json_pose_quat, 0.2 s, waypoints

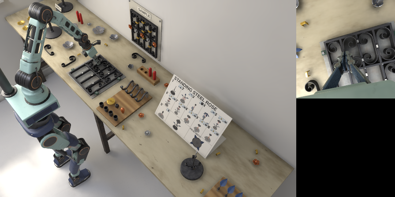R 514 102 47, 27 -1 -96, -1 -100 0, 2. Base. Camera -162 -1185 1468, 40 45 -80, 74 -67 0
{"arm": {"position": [0.514, 0.102, 0.047], "rotation": [0.003, 0.990, -0.005, 0.138], "gripper": 0.002}, "base": [0.000, 0.000, 0.000]}

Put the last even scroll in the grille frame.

{"arm": {"position": [0.514, 0.102, 0.046], "gripper": 0.000}, "base": [0.000, 0.001, 0.000]}
